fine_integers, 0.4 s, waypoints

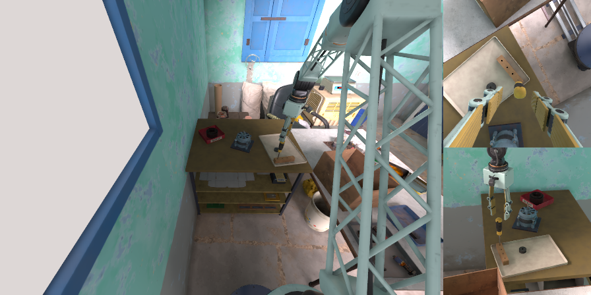R 866 -182 246, 2 1 -100, -79 61 -1, 68. Base. Camera 64 211 837, 75 1 -66, 1 -100 0
86616,-18162,24650,-13781,28036,-11,6806,0,0,0

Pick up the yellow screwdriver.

86160,-18613,24523,-14069,28101,-13,6806,0,-8,1
